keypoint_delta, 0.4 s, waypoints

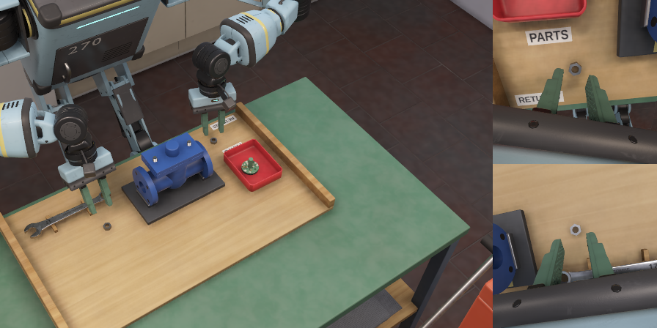R -265 1261 958, 24 92 -31, -80 0 -60, 30. L -15 1285 1233, 4 99 -14, -96 0 -30, 30. Base. Camera 1341, 4 75 66, 100 -5 0

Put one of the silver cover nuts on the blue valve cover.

R500500500 L506528477491503534491503534
